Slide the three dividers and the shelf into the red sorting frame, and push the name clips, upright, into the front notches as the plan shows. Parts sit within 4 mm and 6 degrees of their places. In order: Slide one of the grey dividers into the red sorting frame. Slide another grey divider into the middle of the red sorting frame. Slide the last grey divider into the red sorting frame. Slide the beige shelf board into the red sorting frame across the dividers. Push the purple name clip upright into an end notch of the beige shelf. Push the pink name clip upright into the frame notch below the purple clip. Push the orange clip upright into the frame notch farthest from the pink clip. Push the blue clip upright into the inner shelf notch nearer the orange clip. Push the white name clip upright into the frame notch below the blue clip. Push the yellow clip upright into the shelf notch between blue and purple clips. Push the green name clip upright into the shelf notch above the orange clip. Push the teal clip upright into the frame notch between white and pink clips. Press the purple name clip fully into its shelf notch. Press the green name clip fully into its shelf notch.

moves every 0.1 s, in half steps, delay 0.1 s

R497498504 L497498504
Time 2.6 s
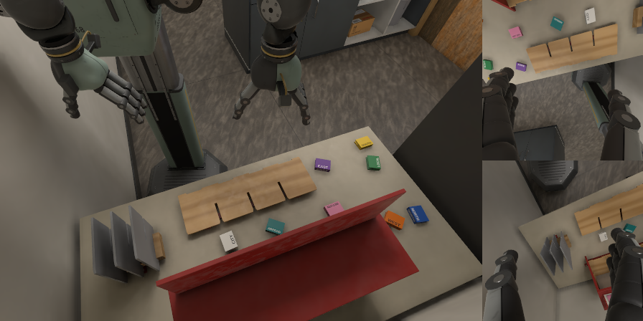C558 R423602350500600501600500502126t500425645i523574647m500574647r477574647e352505379 L514602346500600499400500498126t500576645i523426647m500426647r477426647e523515421

R497492504 L497492504
R496478502e504484498 L497478504e498482496
R496464502e504466498 L496462502e500464496
R497456504e504458498 L496456502e502456495
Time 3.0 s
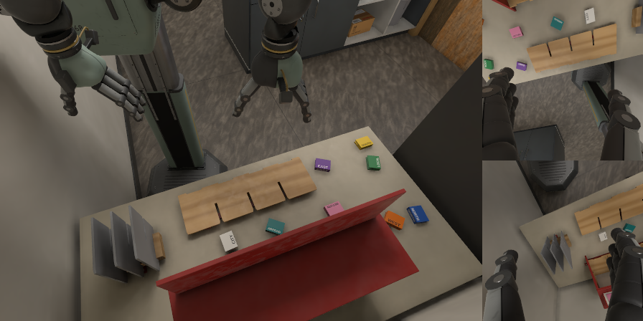C558 R423599350500600501600500502126t500425645i523574647m500574647r477574647e352504379 L514599346500600499400500498126t500576645i523426647m500426647r477426647e523513421

R497462504e504462495 L497462504e502460495
R496474502e504474495 L497474504e502472495
hold
hold
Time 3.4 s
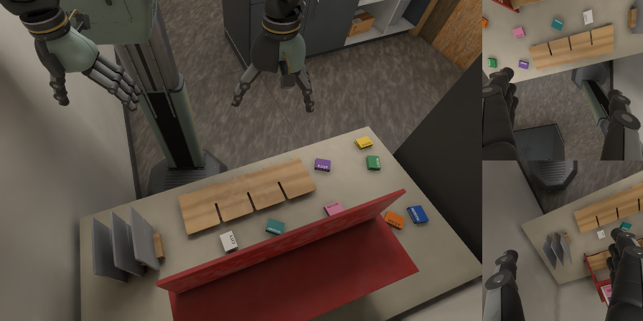C558 R423593350500600501600500502126t500425645i523574647m500574647r477574647e352495378 L514593347500600499400500498126t500576645i523426647m500426647r477426647e523505421

R499498503
hold
hold
B500501501
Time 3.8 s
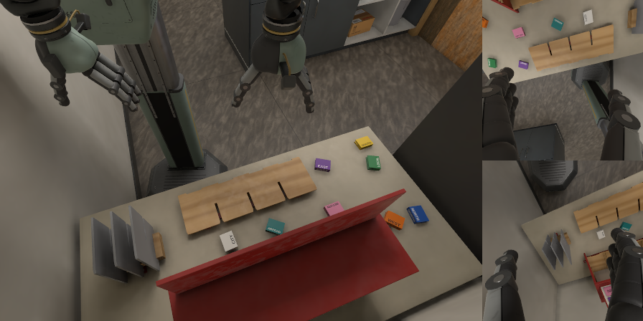C558 R423593350500600501600500502126t500425645i523574647m500574647r477574647e353495379 L514593346500600499400500498126t500576645i523426647m500426647r477426647e523505421

B499506503
B498514507
B497523512
B495530516
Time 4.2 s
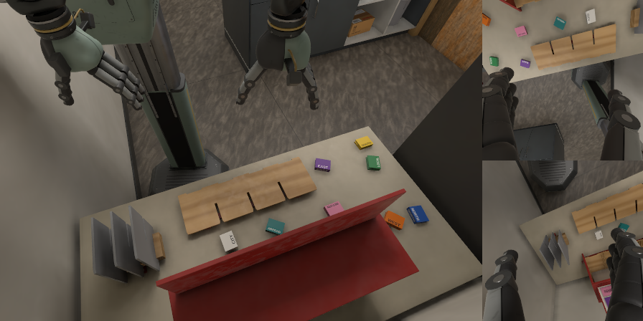C558 R427592350500600501600500503126t500425645i523574647m500574647r477574647e356495379 L518592348501600499400501497126t500576645i523426647m500426647r477426647e526505423

B494537520
B493544523
B492548526
B491553528
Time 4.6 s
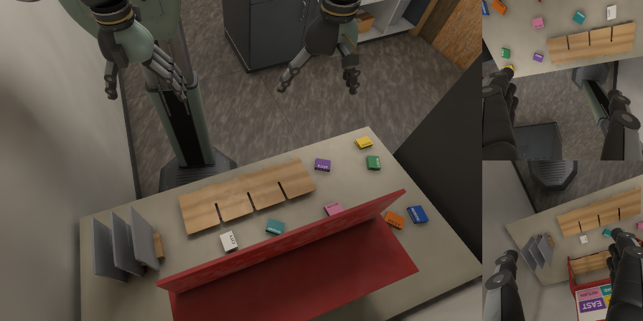C558 R455592357500600501599500511126t500425645i523574647m500574647r477574647e383495379 L546593362500600499401500489126t500576645i523426647m500426647r477426647e549505437

B491554529
B491558531
B490558531
B490557531
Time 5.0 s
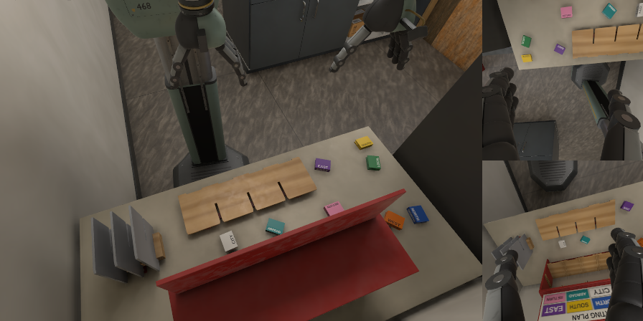C558 R488593367500600501598500520126t500425645i523574647m500574647r477574647e414495383 L578593380500600499402500480126t500576645i523426647m500426647r477426647e574505455

B490555530
B491553529
B492550526
B493544523
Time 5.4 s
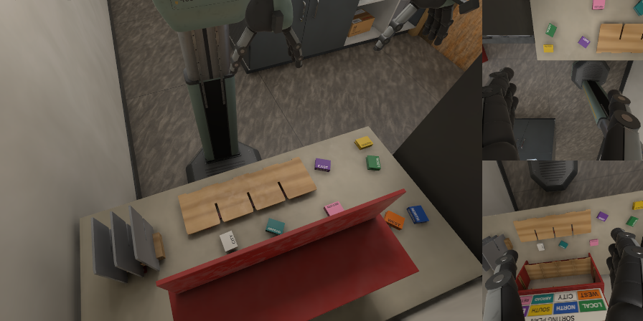C558 R515592378499600501596500527126t500425645i523574647m500574647r477574647e436495387 L604593398500600499404500473126t500576645i523426647m500426647r477426647e591505470

B494538520
B496530517
B497523513
B498515509
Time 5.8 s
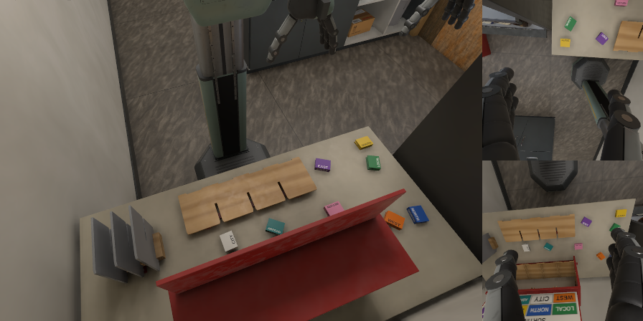C558 R536592388499600501594501533126t500425645i523574647m500574647r477574647e459495393 L623593414500600499406500467126t500576645i523426647m500426647r477426647e608505487

B499507504
hold
hold
hold
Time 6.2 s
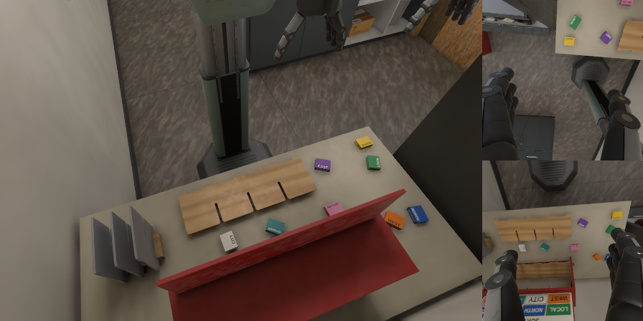C558 R537592389499600501594500534126t500425645i523574647m500574647r477574647e461495394 L625592415500600499406500466126t500576645i523426647m500426647r477426647e609505488

hold
hold
hold
hold
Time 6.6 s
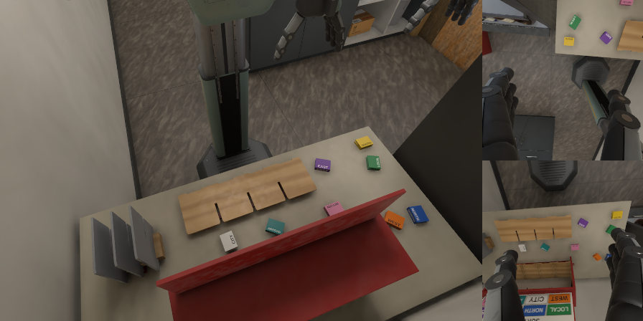C558 R537593389499600501594500534126t500425645i523574647m500574647r477574647e462495394 L625593415500600499406500466126t500576645i523426647m500426647r477426647e610505489

hold
L493496499
Rt500501500i500499500m500499500r500499500 L494498501t500499500i500501500m500501500r500501500
R483508494502498495500t500504500i500496500m500496500r500496500 L486508499496498505500t500495500i500505500m500505500r500505500
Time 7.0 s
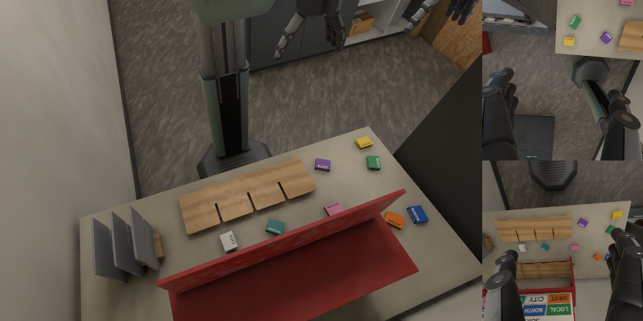C558 R537592389499600501594500534126t500425645i523574647m500574647r477574647e461495394 L625592415500600499406500466126t500576645i523426647m500426647r477426647e610505488

R464520484505494488500t500508500i500492500m500492500r500492500 L472524495491494512500t500492500i500508500m500508500r500508500
R438536470508488482500t500510500i500490500m500490500r500490500 L453538489486490519500t500490500i500510500m500510500r500510500
R417548457509484475500t500510500i500490500m500490500r500490500e383532432 L434550484480488527500t500490500i500510500m500510500r500510500
R402554451510482469500t500508499i500490499m500490499r500490499e362544437 L423560481478486530500t500491500i500510500m500510500r500510500
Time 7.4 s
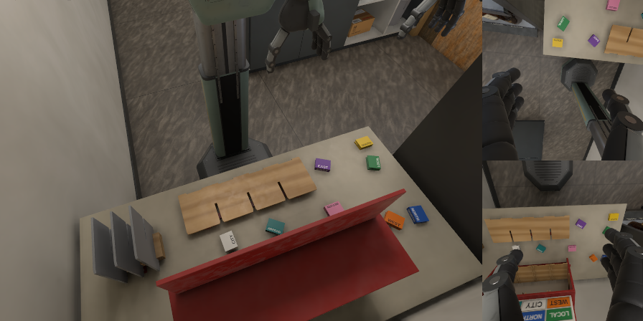C558 R529598384509599505591489539112t500434646i523564647m500564647r477564647e450498386 L618599413490599491408487462113t500567645i523436647m500436647r477436647e614511492

R400558450510482469500t500507499i500490499m500490499r500490499e352558442 L420566480475484534500t500493500i500511500m500511500r500511500
R407556455509484470500t500506500i500489500m500489500r500489500e362568457 L424562482478486535500t500494500i500511500m500511500r500511500
R413552459507486471500t500507500i500489500m500489500r500489500e363590463 L430560484480488534500t500494500i500511500m500511500r500511500e534622532
R412552457503488473500t500507500i500489500m500489500r500489500e356614470 L429562482480488534500t500493500i500511500m500511500r500511500e515584528
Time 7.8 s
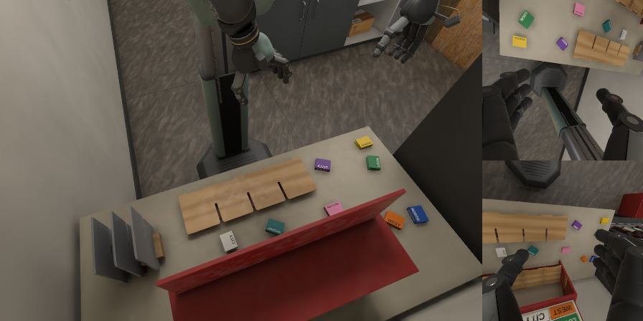C558 R509610374531594514580466549092t500442645i523551647m500551647r477551647e419510374 L601613408467591474420458457092t500558646i523449647m500449647r477449647e625536502

R406556454500488475500t500509500i500489500m500489500r500489500e357630490 L422564479481486536500t500492499i500511500m500511500r500511500e504544520
R400558452494492476500t500509500i500488500m500488500r500488500e365630515 L419566481483486535500t500491499i500512500m500512500r500512500
R397558454490496478500t500510499i500488500m500488500r500488500e375618539 L417570482483486535500t500490500i500512500m500512500r500512500
R398556456486498483500t500510500i500488500m500488500r500488500e389598556 L421570482484484534500t500490500i500512500m500512500r500512500
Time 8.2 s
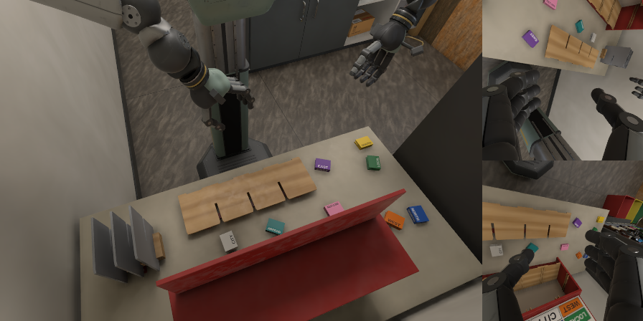C558 R489623364548586516569452555070t500450645i523538647m500538647r477538647e387536373 L584628403448575458438434458070t500550645i523462647m500462647r477462647e628549506

R402556456479502487500t500510500i500488500m500488500r500488500e405586568 L425574484490482531500t500490500i500512500m500512500r500512500
R406556458474506489500t500510500i500488500m500488500r500488500e415578579 L428576485493480524500t500490500i500512500m500512500r500512500
R405554461469512494500t500511500i500495500m500495500r500495500 L427576483495480521500t500490500i500506500m500506500r500506500
R407550464467516498500t500511500i500495500m500495500r500495500 L428574485502478515500t500489500i500505500m500505500r500505500
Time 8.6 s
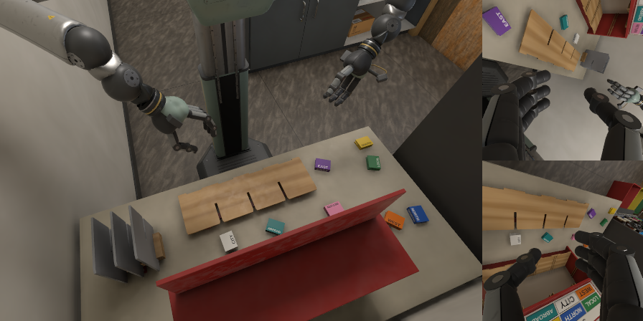C558 R468635354557582501565455561045t500461645i523524647m500524647r477524647e366557389 L567644398440559446460420456045t500539645i523476647m500476647r477476647e630563503

R409548468465520499500t500512500 L428578485505472509500t500488500
R414546468462522498500t500512500 L431576486508468502500t500488500
R417544470461522499500t500503499i500497500m500497500r500497500 L433574487512466498500t500497499i500503499m500503499r500503499
R423542472461522499500t500509497i500494499m500494499r500494499e474512585 L441568489514466492500t500491497i500506498m500506498r500506498
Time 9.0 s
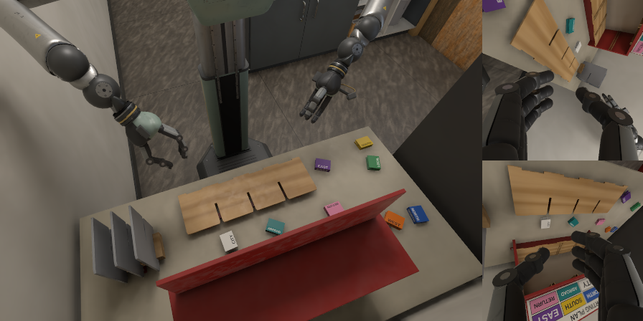C558 R447647345555576467575472560028t500474645i523520647m500520647r477520647e352570416 L550663394451560436476421444029t500526645i523480647m500480647r477480647e626593499

R423544472461524499500t500503500i500499500m500499500r500499500e482490567 L447566491515464490500t500497500i500501500m500501500r500501500
R423544472461522496500t500503500i500499500m500499500r500499500e490478540 L453562489514462488500t500498500i500501500m500501500r500501500
R424544469460522494500t500509498i500497499m500497499r500497499e498480508 L455560488513462486500t500492498i500503499m500503499r500503499
R424544469460522494500t500501500i500502500m500502500r500502500e506486469 L457560489508464486500t500499500i500498500m500498500r500498500e416606489
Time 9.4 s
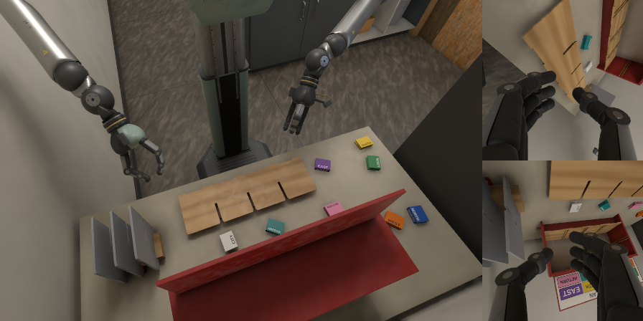C558 R431655339549564441583485554023t500478644i523518646m500518646r477518646e349568425 L541676392471568433486427433024t500523644i523482646m500482646r477482646e618611496

R425546468460520494500t500500501e515502432 L459564488507464487500t500499501e405604489
R435552465464516493500e527526405 L467568486505468488500
R451562461468512492500t500498501e544556393 L479570482504474491500t500501501
R477558462478508494500e545568411 L492564477502482492500
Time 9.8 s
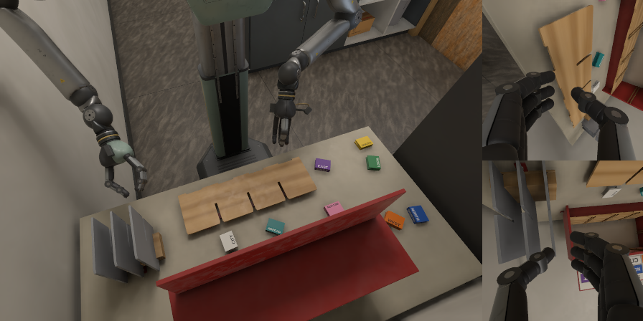C558 R415666331542544420590495544023t500479645i523519646m500519646r477519646e352569414 L532690388493573432497432427023t500521645i523481646m500481646r477481646e598632493

R504550470e535560444 L504552477
R515532482496502497500e524540469 L509530484
R511512496e511520487 L509512495
hold
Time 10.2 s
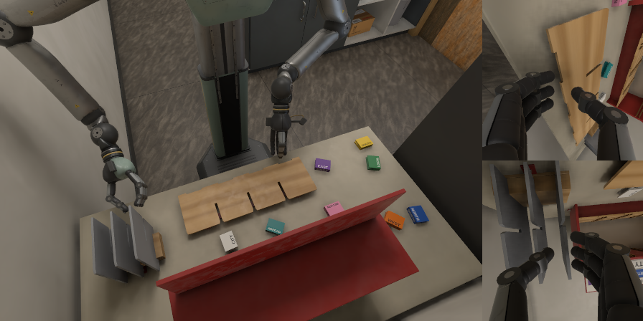C558 R414675324541537416591496542023t500479645i523519646m500519646r477520646e359580401 L532699383499574432499432426024t500522645i523480646m500480646r477480646e589639490

hold
hold
hold
hold
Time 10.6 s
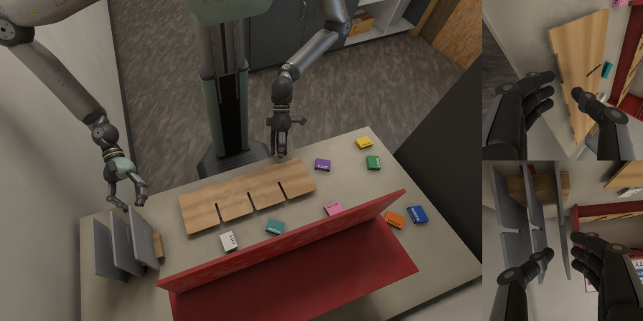C558 R414675325540537416591496542023t500479645i523520646m500520646r477520646e359581400 L533699384499573432499432427024t500522645i523480646m500480646r477480646e589639490

R505498504 L504496503
R505496504
hold
hold
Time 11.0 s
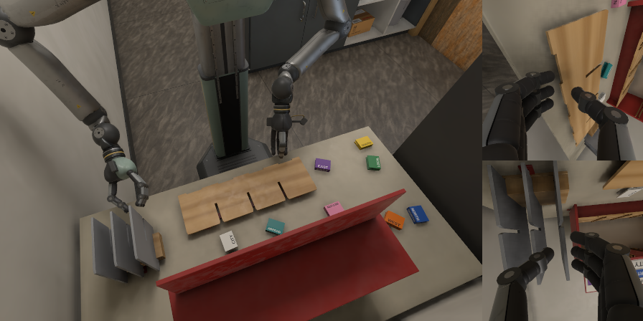C558 R415675325540537416591496542023t500479645i523520646m500520646r477520646e360581400 L533699384499573432499432427024t500522645i523480646m500480646r477480646e590639490

hold
R511506491t500503500i500497500m500497500r500497500
R522512481t500505500i500496500m500496500r500496500
R522510474i500496500m500496500r500496500
R518502470t500505500i500496500m500496500r500496500
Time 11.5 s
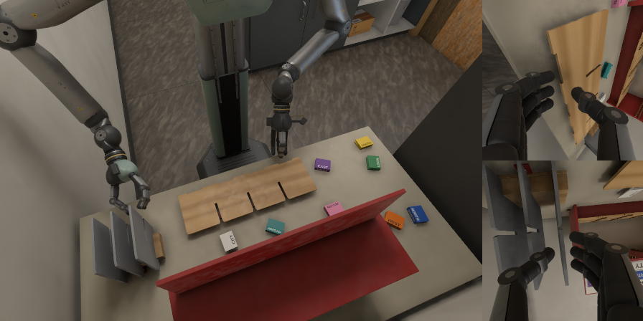C558 R417677322541537416591496542018t500481645i523517646m500517646r477517646e362583397 L533699384499573432499432427024t500522645i523480646m500480646r477480646e590639490

R514498472t500505500i500496500m500496500r500496500
R510498476t500505500i500496500m500496500r500496500
R506496485t500505500i500496500m500496500r500496500
Rt500505500i500496500m500496500r500496500
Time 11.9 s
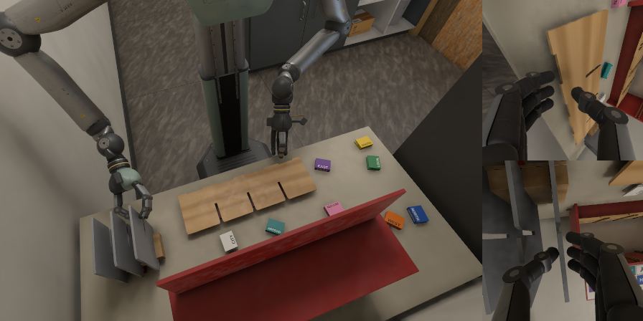C558 R420678316541537416591496542010t500486645i523513646m500513646r477513646e363584396 L533699384499573432499432427024t500522645i523480646m500480646r477480646e590639490

Rt500505500i500496500m500496500r500496500
Rt500501500i500496500m500496500r500495500
Ri500499500m500499500r500499500
Rt500510495i500496498m500496498r500496498
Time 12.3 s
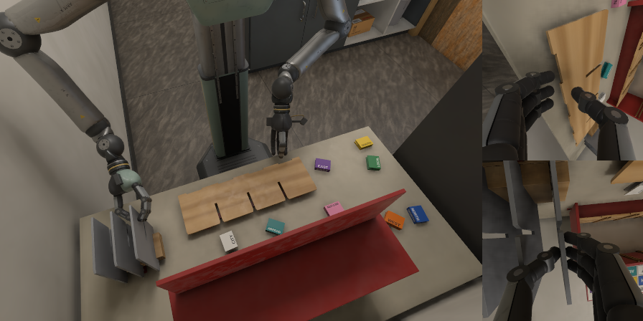C558 R420678315540537416591496542003t500489646i523510647m500510647r477510647e363584396 L533699384499573432499432427024t500522645i523480646m500480646r477480646e590639490

Rt500519490i500493496m500493496r500493496
R502494504t500524487i500489495m500489495r500489495
R502474504t500522488
R502450504
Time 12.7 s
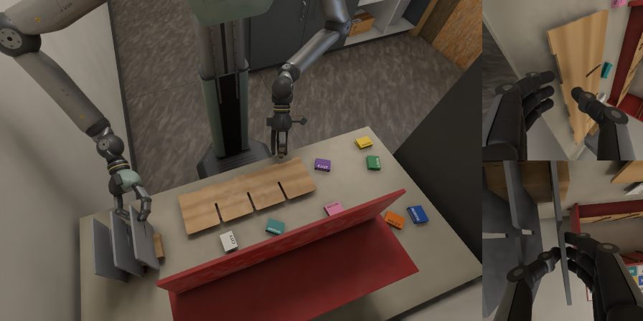C558 R420677315540537416591496542001t500491644i523509646m500509646r477509646e363584396 L533699384499573432499432427024t500522645i523480646m500480646r477480646e590639490

R505430504t500520489
R515422506
R554438511
R595466519
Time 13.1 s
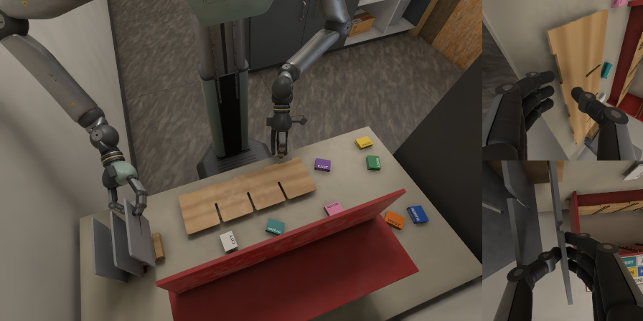C558 R422663316540537416591496542000t500491644i523509646m500509646r477509646e357575402 L533699384499573432499432427024t500522645i523480646m500480646r477480646e590639490

R620486523
R624496525e543540442
R625500527
R624498525
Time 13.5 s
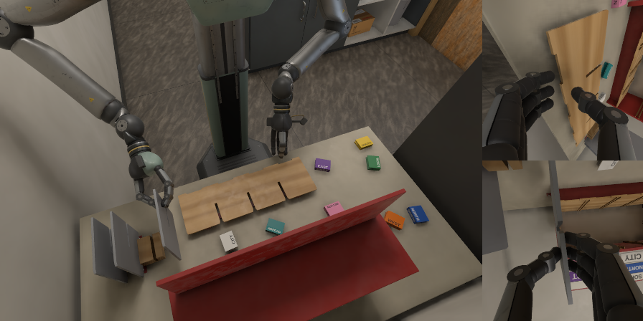C558 R448660320540537417591496542000t500491644i523509646m500509646r477509646e366583391 L533699384499573432499432427024t500522645i523480646m500480646r477480646e590639490

R623500528
R623498528e581562444
R627500528e591562445
R628500525e599562452
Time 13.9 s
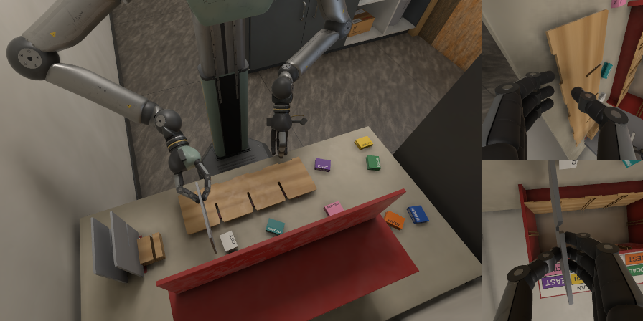C558 R471661324540537416591496542000t500491644i523509646m500509646r477509646e377593382 L533699384499573432499432427024t500522645i523480646m500480646r477480646e590639490

R625498524498500501500r500488494e604562461
R626498526e611560469
R623500528e614556478
R622498526e615546485
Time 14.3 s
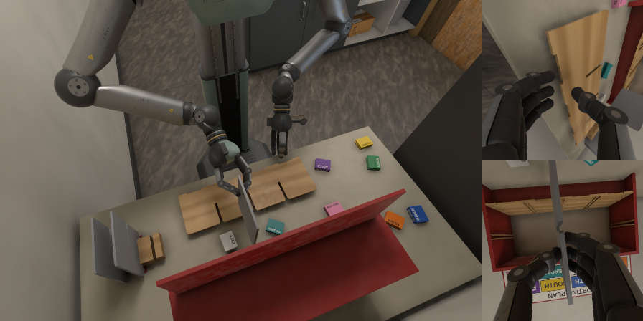C558 R498661329540537416591496542000t500491644i523509646m500509646r477509646e400607373 L533699384499573432499432427024t500522645i523480646m500480646r477480646e590639490

R619498526e614538492
R615498526e609532499
R589498520
R561498515
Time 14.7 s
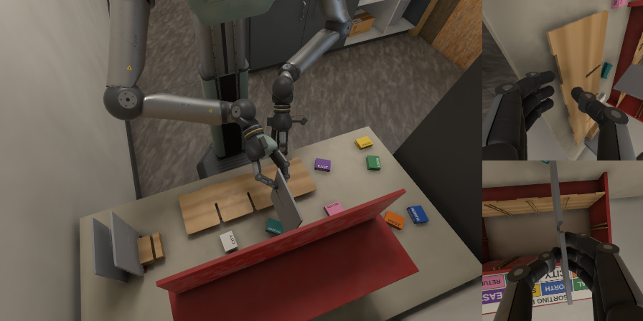C558 R524661334540537416591496542000t500491644i523509646m500509646r477509646e425616371 L533699384499573432499432427024t500522645i523480646m500480646r477480646e590639490

R528498510
hold
hold
hold
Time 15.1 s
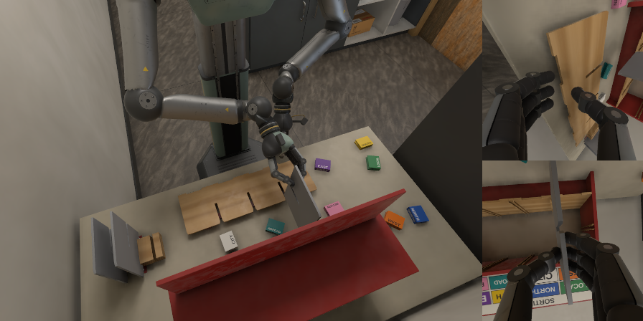C558 R533661335540537416591496542000t500491644i523509646m500509646r477509646e433618372 L533699384499573432499432427024t500522645i523480646m500480646r477480646e590639490

hold
hold
R497496504
R495496503
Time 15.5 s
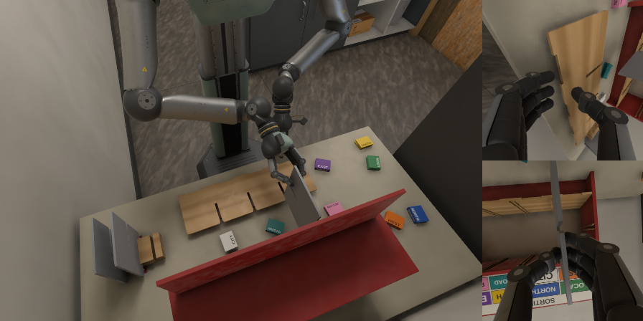C558 R533661335540537416591496542000t500491644i523509646m500509646r477509646e433618372 L533699384499573432499432427024t500522645i523480646m500480646r477480646e590639490

hold
hold
hold
R498504492496496497500
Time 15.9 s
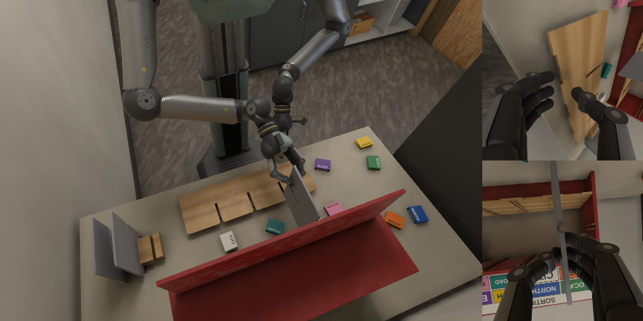C558 R533661335540537416591496542000t500491644i523509646m500509646r477509646e433618372 L533699384499573432499432427024t500522645i523480646m500480646r477480646e590639490

R498510480494494494500
R500508475
R503502476498498496500
R507498476
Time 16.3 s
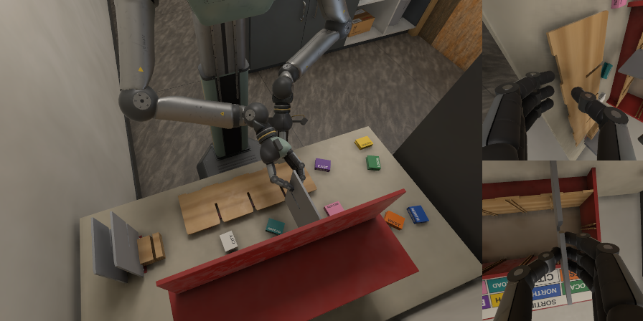C558 R533663332543534417590495544000t500491644i523509646m500509646r477509646e430618372 L533699384499573432499432427024t500522645i523480646m500480646r477480646e590639490

R508498477
R510498469
R512500459e503492494
R516498450
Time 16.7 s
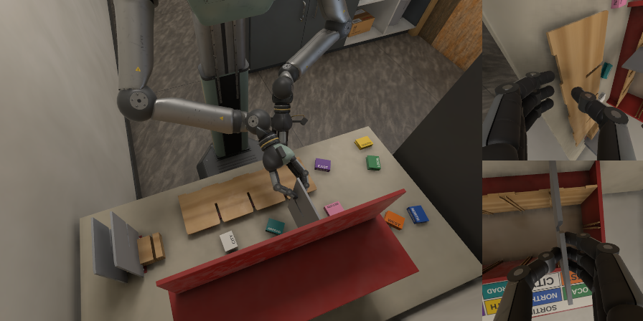C558 R535663325544534417589494545000t500491644i523509646m500509646r477509646e429617372 L533699384499573432499432427024t500522645i523480646m500480646r477480646e590639490

R520498441
R522500436
R524500432
R525500429
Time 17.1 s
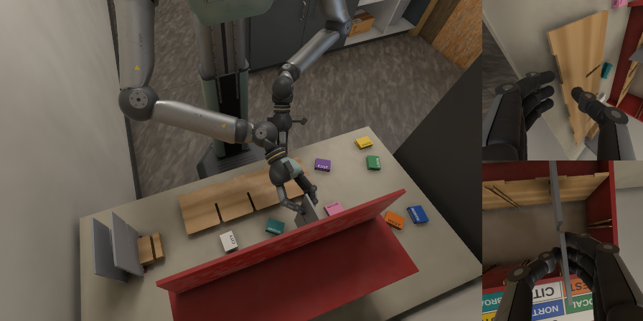C558 R539663313544533417589494544000t500491644i523509646m500509646r477509646e431616371 L533699384499573432499432427024t500522645i523480646m500480646r477480646e590639490

R522500433t500519491i500488495m500488495
R517500445
R514500458
R509502475
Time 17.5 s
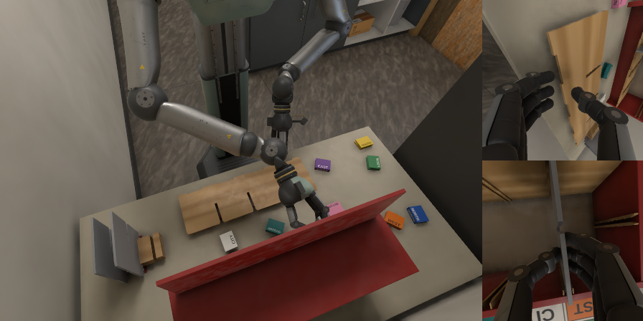C558 R544663298544534417589494545000t500491644i523509646m500509646r477509646e437616371 L533699384499573432499432427024t500522645i523480646m500480646r477480646e590639490

R505502484
R502502492
hold
hold
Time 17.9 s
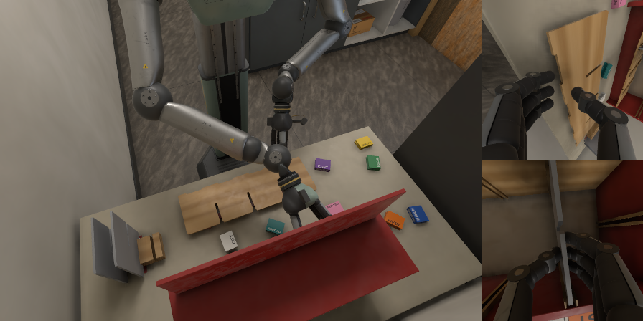C558 R546663294544534417589494545000t500491644i523509646m500509646r477509646e440616370 L533699384499573432499432427024t500522645i523480646m500480646r477480646e590639490

hold
Rt500510496i500494498m500494498r500494498
Rt500501500i500499500m500499500r500499500
R497504499t500499500i500501500m500501500r500501500
hold
Rt500499499i500501499m500501499r500501499
hold
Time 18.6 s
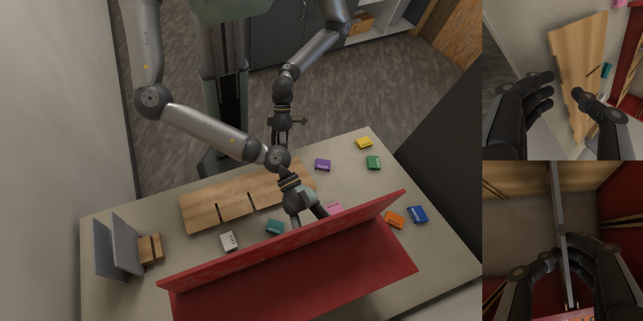C558 R546664293544534417589494545004t500490645i523511647m500511647r477511647e440616371 L533699384499573432499432427024t500522645i523480646m500480646r477480646e590639490

Rt500495500i500505500m500505500r500505500
R498496508t500489500i500510500m500509500r500509500
R491496525i500508500e491496496
R480498547m500505500r500505500
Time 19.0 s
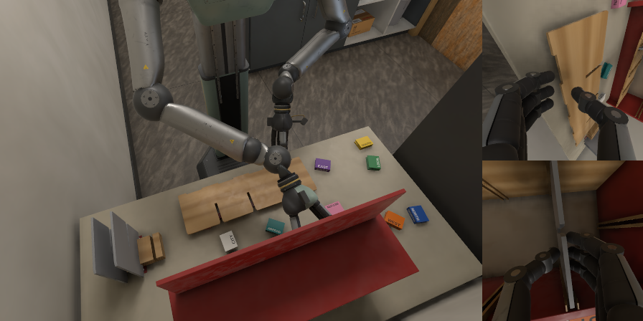C558 R546664294544534417589494545012t500486644i523515646m500515646r477515646e440616371 L533699384499573432499432427024t500522645i523480646m500480646r477480646e590639490

R462498571
R441500583
R412504572
R390508545501502502500
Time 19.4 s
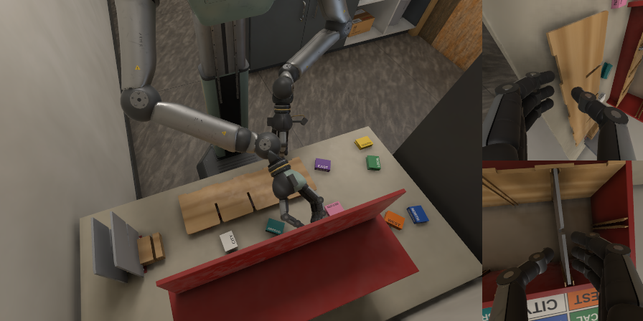C558 R536664310544534417589494545024t500478644i523520646m500520646r477520646e425616371 L533699384499573432499432427024t500522645i523480646m500480646r477480646e590639490

R378510528e405480506
R377510525e403476510
R380510523e407476517
R378512524
